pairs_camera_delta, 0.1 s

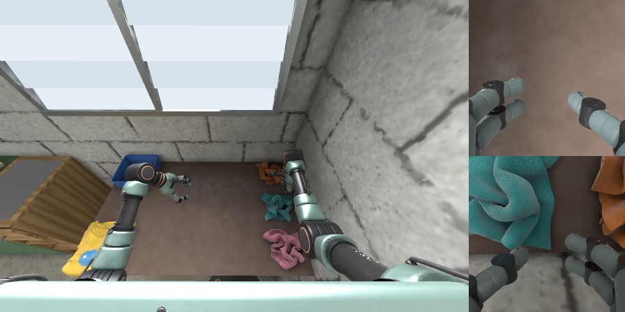R 274 161 830, 12 66 74, 0 -74 67, 34, tips 0 -26 146, 12 25 147, -12 25 147. L -219 161 717, 42 44 80, 4 87 -50, 40, tips 0 29 146, 12 -28 147, -12 -28 147. Base. Head 0 50. Camera 858, 0 -64 -77

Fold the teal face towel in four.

R: position x=+9 y=+12 z=+13 rotation rx=-0.1 ry=-0.4 rz=+0.3 grip=-10 thumb thumb_x=+0 thumb_y=+7 thumb_z=-2 index index_x=+0 index_y=-6 index_z=-2 middle middle_x=+0 middle_y=-6 middle_z=-2 | L: position x=+0 y=+0 z=+1 rotation rx=-0.1 ry=+0.0 rz=+0.0 thumb thumb_x=+0 thumb_y=+0 thumb_z=+0 index index_x=+0 index_y=+0 index_z=+0 middle middle_x=+0 middle_y=+0 middle_z=+0 | head pan=+0.0 tilt=-0.1
